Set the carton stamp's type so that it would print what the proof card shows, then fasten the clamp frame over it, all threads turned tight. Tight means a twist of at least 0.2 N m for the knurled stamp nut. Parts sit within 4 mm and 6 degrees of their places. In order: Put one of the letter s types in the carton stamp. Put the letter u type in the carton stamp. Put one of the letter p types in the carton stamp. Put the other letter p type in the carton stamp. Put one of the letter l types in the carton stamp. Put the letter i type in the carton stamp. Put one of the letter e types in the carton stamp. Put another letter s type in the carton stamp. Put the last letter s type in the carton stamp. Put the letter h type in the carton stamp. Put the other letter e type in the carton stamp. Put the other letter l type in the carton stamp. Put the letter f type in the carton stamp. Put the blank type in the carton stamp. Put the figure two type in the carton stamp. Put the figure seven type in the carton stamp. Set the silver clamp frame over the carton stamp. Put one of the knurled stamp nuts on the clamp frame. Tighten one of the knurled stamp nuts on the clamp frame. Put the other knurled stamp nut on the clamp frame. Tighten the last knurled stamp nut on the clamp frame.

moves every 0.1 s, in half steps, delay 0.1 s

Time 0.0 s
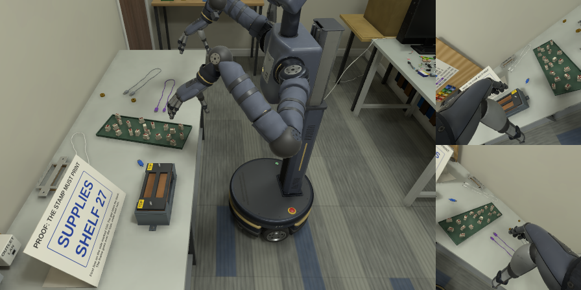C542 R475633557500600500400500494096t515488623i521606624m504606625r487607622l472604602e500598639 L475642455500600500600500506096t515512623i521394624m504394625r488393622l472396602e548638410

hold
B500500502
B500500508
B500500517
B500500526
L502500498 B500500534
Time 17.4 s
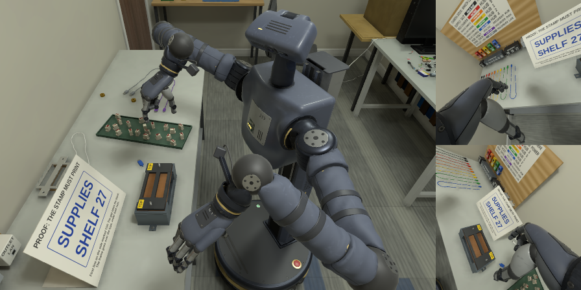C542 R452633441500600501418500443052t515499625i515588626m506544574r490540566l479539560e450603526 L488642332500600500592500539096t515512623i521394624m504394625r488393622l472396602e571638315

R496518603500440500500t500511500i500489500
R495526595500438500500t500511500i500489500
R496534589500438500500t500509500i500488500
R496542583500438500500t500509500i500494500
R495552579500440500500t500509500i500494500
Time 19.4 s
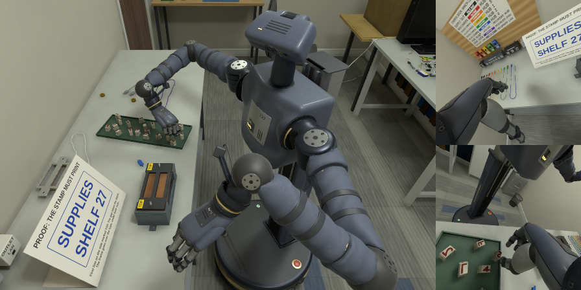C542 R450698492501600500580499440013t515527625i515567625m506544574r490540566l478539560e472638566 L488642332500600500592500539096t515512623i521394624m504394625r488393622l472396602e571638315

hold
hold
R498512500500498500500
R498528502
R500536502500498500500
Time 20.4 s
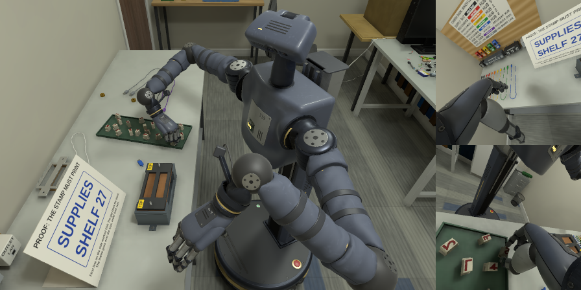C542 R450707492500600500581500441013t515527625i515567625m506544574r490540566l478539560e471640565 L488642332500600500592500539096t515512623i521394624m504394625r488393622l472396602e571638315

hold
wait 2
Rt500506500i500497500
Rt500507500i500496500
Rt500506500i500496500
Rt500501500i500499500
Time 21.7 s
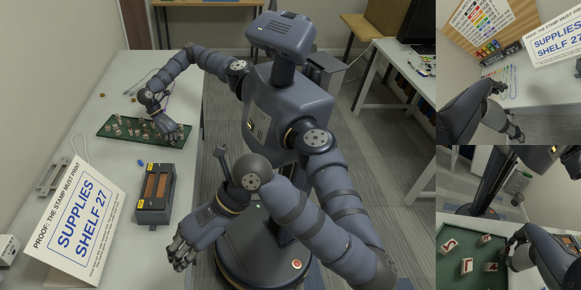C542 R450706492500600500581500441005t515533624i515563625m506544571r490540563l479539557e471640566 L487642332500600500592500539096t515512623i521394624m504394625r488393622l472396602e571638315

R498408480500484500500m500500497r500500497l500500498
R492412457500478500500m500500497r500500497l500500498e454486462
R485426431502476500500e432486438
R481446409502472498500m500500497r500501498l500501498
R480466399500470498500
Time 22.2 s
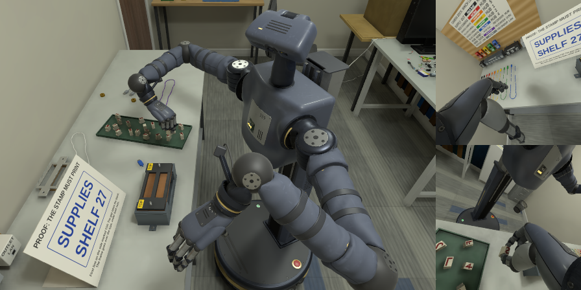C542 R448684483499600500589500454005t515533624i515563625m506544567r490540559l479540554e463636559 L488641333500600500592500539096t515512623i521394624m504394625r488393622l472396602e571638315

R480480395500472500500m500500497r500501498l500501498
R480490393500472502500
R480498393500472500500e445496381 L500500502
R480500393500472500500m500501499r499502499l500501499e457496380
R482500395498474502500e466494379
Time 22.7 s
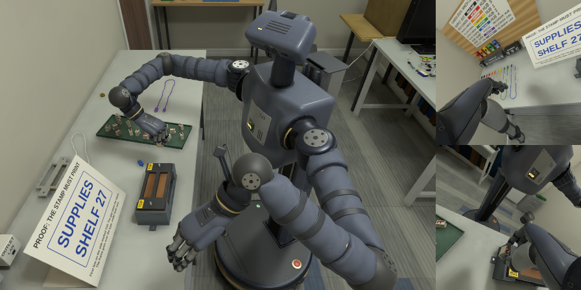C542 R443679455501600500598500479005t515533624i515563625m506544563r490541557l478541551e444636529 L487642333500600500592500539096t515512623i521394624m504394625r488393622l472396602e571638315

R483500401498476502500 L502500498
R487502421500484500500 L502498500
R491504445500492500500
R493504472498496502500
hold
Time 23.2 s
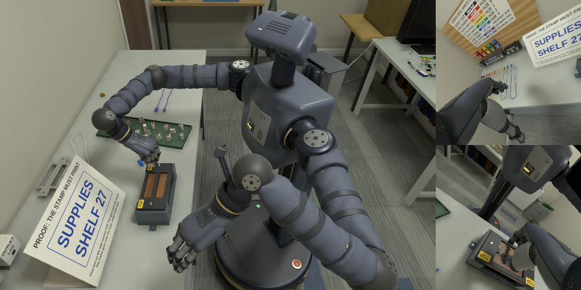C542 R439679432501600501600499497006t515533624i515563625m506545562r490542556l478542551e439636502 L488642332500600500592500539096t515512623i521394624m504394625r488393622l472396602e571638315

hold
hold
hold
R500504500500500498500
R498512502498500496500
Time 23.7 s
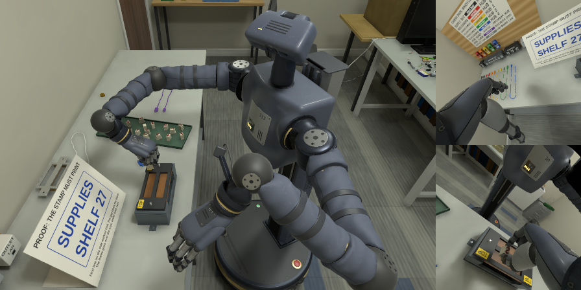C542 R438680431500600500600500497006t515533624i515563625m506545562r490542556l478542551e439636501 L488642332500600500592500539096t515512623i521394624m504394625r488393622l472396602e571638315

R498528502498500496500
R498540502500500498500
R500536500
R500526500
R500518502e500502502 L500500500
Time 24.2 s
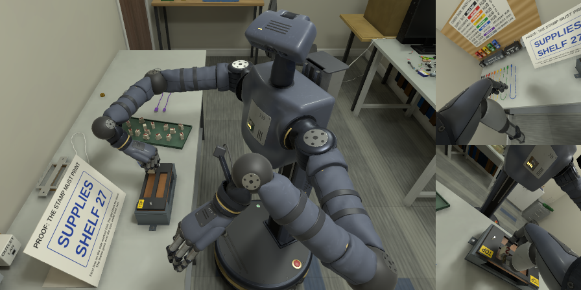C542 R438687432502600499600498497006t515533624i515563625m506545562r490542556l478542551e439640501 L488642333500600500592500539096t515512623i521394624m504394625r488393622l472396602e571638315

R500514504
R500508504
R500508502
R500504502
hold
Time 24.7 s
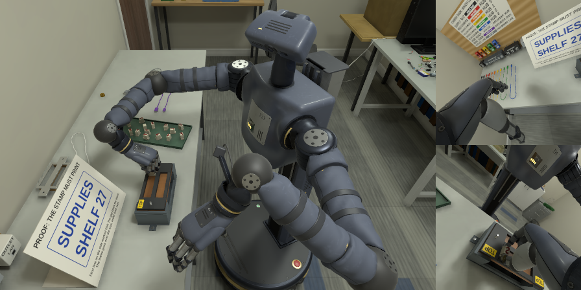C542 R438690432502600499600498497006t515533624i515563625m506545562r490542556l478542551e439641502 L487642333500600500592500539096t515512623i521394624m504394625r488393622l472396602e571638315

hold
hold
Rt501507498i501493498
Rt501500500i500499500
Rt500498500i500502500
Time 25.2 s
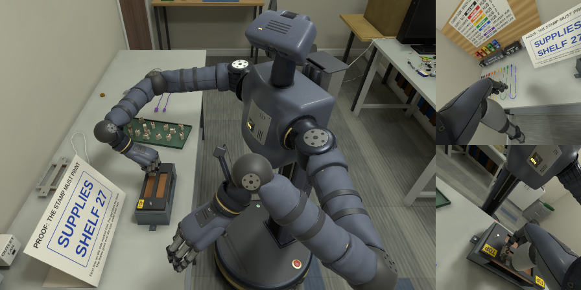C542 R438690432502600499600498497006t515533624i515563625m506545562r490542556l478542551e439641502 L487642332500600500592500539096t515512623i521394624m504394625r488393622l472396602e571638315

Rt500497500i500503500
Ri500503500
hold
R500500498t500497500i500499500m500499505r500500503l500498504
Ri500499500m500498507r500499504l500499503
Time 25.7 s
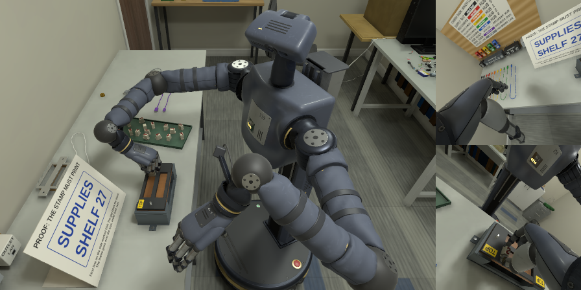C542 R438690432502600499600498497011t514530624i515567625m506545562r490542556l478542551e439641502 L487642333500600500592500539096t515512623i521394624m504394625r488393622l472396602e571638315

R502498500m500499508r500498507l501498505
R502492500t501499500r500500504l501499503
R500480500500502500500m500500505r500500503
R500466502500506500500m500500502r500500502l500500502
R491458515500520500500i500501500m500500502r500500502
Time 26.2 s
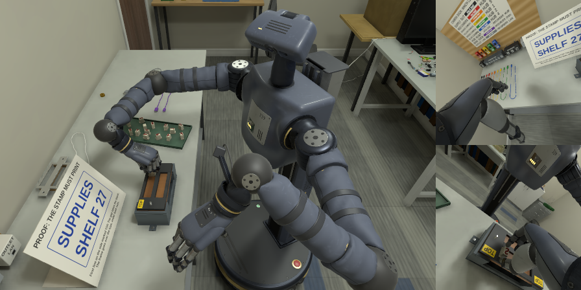C542 R438689432502600499600498497013t515527624i515566625m507543572r490541563l478539556e439640502 L487642333500600500592500539096t515512623i521394624m504394625r488393622l472396602e571638315

R477458538500540500500r500500502l500500502
R467468557500556500500e511486591
R464482568498562498500r500499501l501500501e518488603
R464494568498562498500i500499500r500499501l501500501
R466500563500562498500
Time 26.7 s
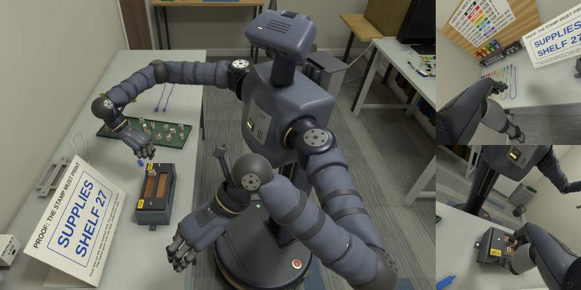C542 R432680442502600498592498460013t515527624i515567625m507543574r490541565l478539559e441637519 L487642333500600500592500539096t515512623i521394624m504394625r488393622l472396602e571638315

R465500560500562500500
R467500559500560500500
R467500559500560500500
R467500557500562500500e543492572
R469500557500562500500e547488570
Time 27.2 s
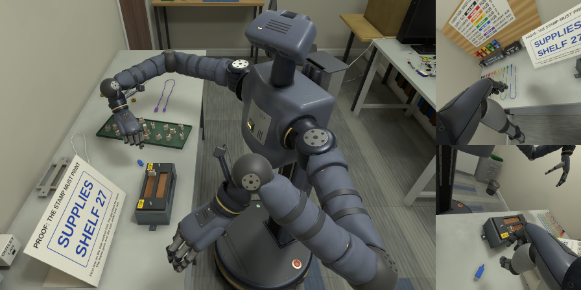C542 R423680459501600497555497417013t515527624i515567625m507543574r490540566l479539559e451637542 L487642333500600500592500539096t515512623i521394624m504394625r488393622l472396602e571638315

R471498555498560500500
R469498553500560500500
R469500553500560498500
R471500553500562498500
R471500553500562500500
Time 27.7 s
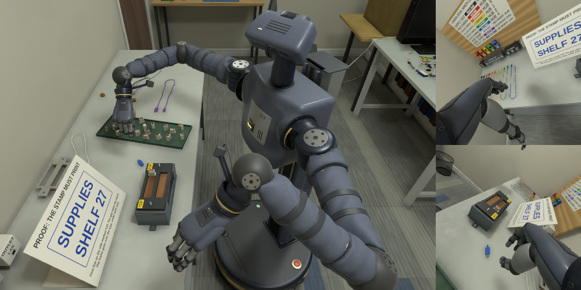C542 R414680473500600497502497400013t515527624i515567625m507543574r490540566l479539559e463635558 L488642333500600500592500539096t515512623i521394624m504394625r488393622l472396602e571638315

R471500553500562500500
R471500551500560500500
R471500551500560500500
R471500551500562500500
R471500553500562498500
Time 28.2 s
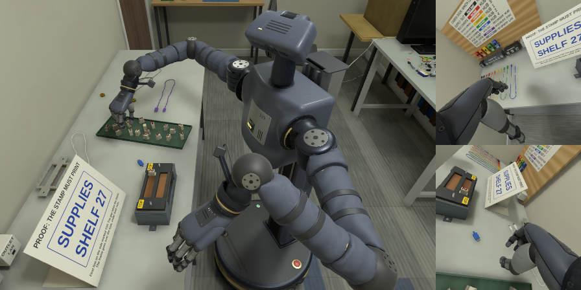C542 R406680487499600497447497415013t515527624i515567625m507543574r490540566l479539559e473635567 L487642333500600500592500539096t515512623i521394624m504394625r488393622l472396602e571638315

R471500553500562498500
R471498553500562500500
R471500553500562500500
R469500553500562498500
R469502553502560498500
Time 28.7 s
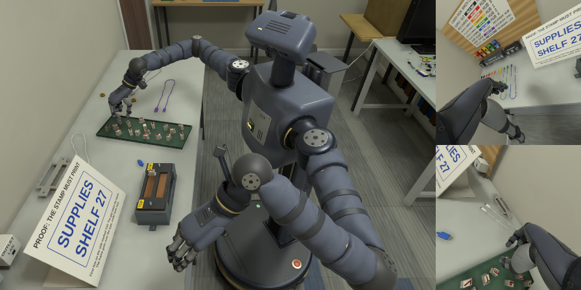C542 R398680502498600498410497457013t515527624i515567625m507543574r490540566l479539559e478634570 L487642333500600500592500539096t515512623i521394624m504394625r488393622l472396602e571638315

R469502553502560498500
R467504555500562498500
R467508557500562500500e481496490
R467514557502562500500e478494484 Le504496498
R467520555502562498500
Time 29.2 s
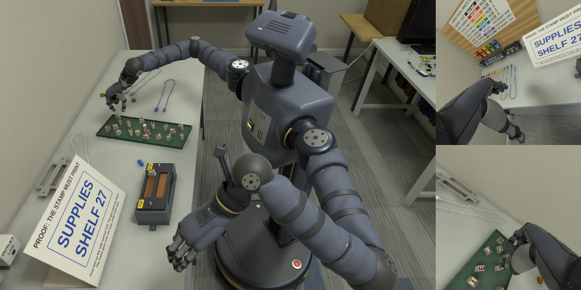C542 R390681517499600499401499513013t515527624i515567625m507543574r490540566l479539559e475634569 L487642333500600500592500539096t515512623i521394624m504394625r488393622l472396602e571638315

R467530555500562498500
R472546549500562498500
R478560540502560498500
R485564528502550498500
R491558513502534500500
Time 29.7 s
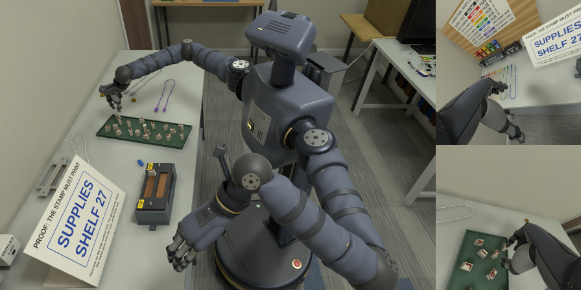C542 R382691530500600499423500564013t515527624i515567625m507543574r490540566l479539559e467636562 L487642333500600500592500539096t515512623i521394624m504394625r488393622l472396602e572637315

R498540504502518500500
R500518500
R502504500
hold
hold
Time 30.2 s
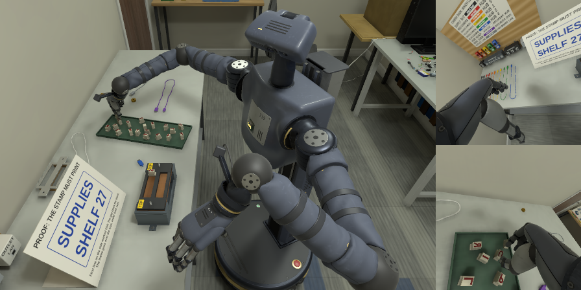C542 R381700532500600500435500576013t515527624i515567625m507543574r490540566l479539559e463638558 L487642333500600500592500539096t515512623i521394624m504394625r488393622l472396602e572637315

hold
R500518498
R500536498
R500540500
R500530500
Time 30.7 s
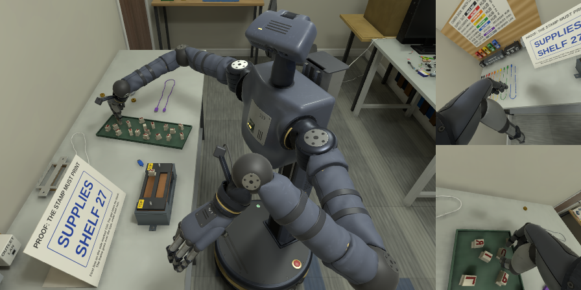C542 R381704532500600500435500576013t515527624i515567625m507543574r490540566l479539559e463639558 L488642333500600500592500539096t515512623i521394624m504394625r488393622l472396602e572637315

R500516500
hold
hold
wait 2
Rt500504500i500496500
Ri500495500
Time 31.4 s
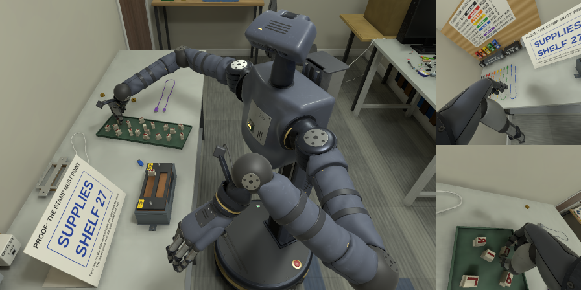C542 R381708532500600500435500576013t515527624i515567625m507543574r490540566l479539559e462640558 L487642333500600500592500539096t515512623i521394624m504394625r488393622l472396602e572637315

Rt500504500i500495500
Rt500504500i501494500
Rt500503499i500496499
Rt500508498i501491497m500500498r500500498l500500498
Rt501513496i502487495m500500497r500500497
Rt501514495i502487495m500500497r500500497l501500497
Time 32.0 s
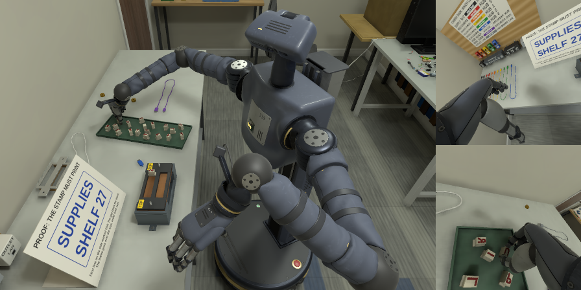C542 R381707532500600500435500576007t515530624i515561626m507543573r490540566l479539559e462640558 L487642333500600500592500539096t515512623i521394624m504394625r488393622l472396602e572637315

R500496500t501516495i502487495m500500497r500500497
R500476500t501515496m500500497r500500497l501501498
R502450498500496500500i502486496m500500497r500500497l500500498e507478509
R504428496500478500500m500500497r500500497l500500498
R507418489498460500500
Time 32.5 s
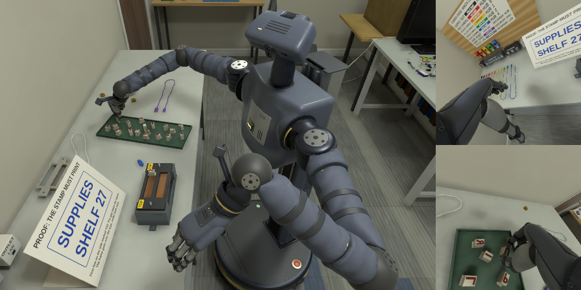C542 R381702532500600500434500575006t515531624i515561625m507544568r490540561l479540555e463639558 L487642333500600500592500539096t515512623i521394624m504394625r488393622l472396602e572638315

R516424476498446500500m500500497r500501497l500501498
R523436462500440500500
R526450451500438500500t502514496m500500497l500501498
R529464445500438500500
R531476441500438500500m500501498r500501499l500501499
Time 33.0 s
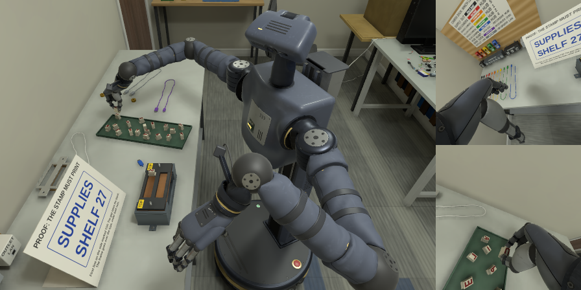C542 R385684524500600500407500537006t515532624i515561626m507544564r490541557l478541552e472634566 L488642333500600500592500539096t515512623i521394624m504394625r488393622l472396602e572638315

R533482441498438500500
R533490441498438500500
R533494445500438500500r499502499
R533496445500438500500
R531498445498438500500
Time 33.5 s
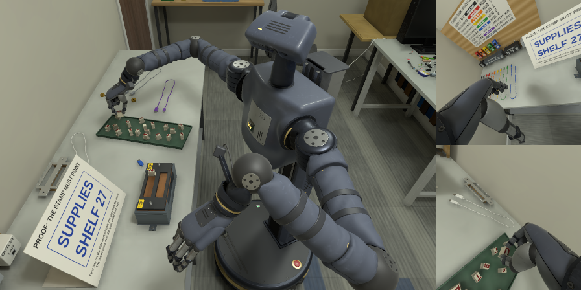C542 R394680508500600501402500480006t515532624i515561626m507545563r490542556l478542551e476634569 L488642333500600500592500539096t515512623i521394624m504394625r488393622l472396602e571638315

R531500445498438500500
R529502443500436500500
R529502443500436498500e479496488
R529500445500438498500e478492484 Le502502498
R529500447500438500500
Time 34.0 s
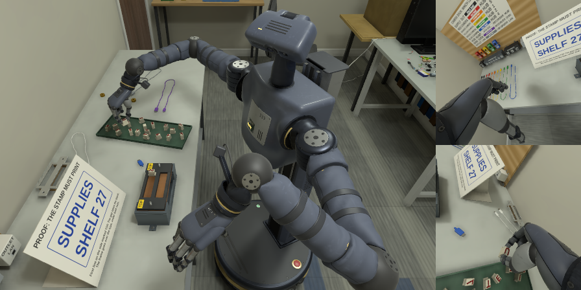C542 R402680493500600500429500429006t515532624i515561626m507545563r489543556l478542551e474634568 L487642333500600500592500539096t515512623i521394624m504394625r488393622l472396602e572637315

R531500445500438500500
R531500445500438500500
R529500447498438500500
R529500447498438500500
R529500445500438500500
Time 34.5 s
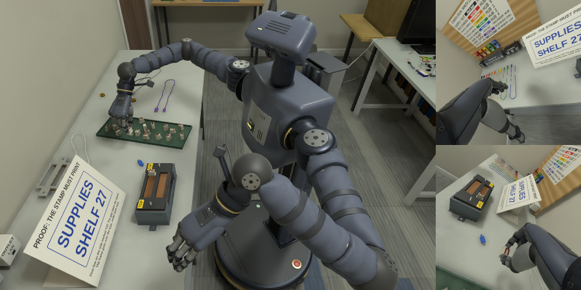C542 R410680479500600500479500402006t515532624i515561626m507545563r489543556l478542551e466634561 L487642333500600500592500539096t515512623i521394624m504394625r488393622l472396602e571638315

R531500445500438500500
R531500445500438500500
R531500443500438500500
R531500443500438500500e454496434
R533500443500438500500e457498430
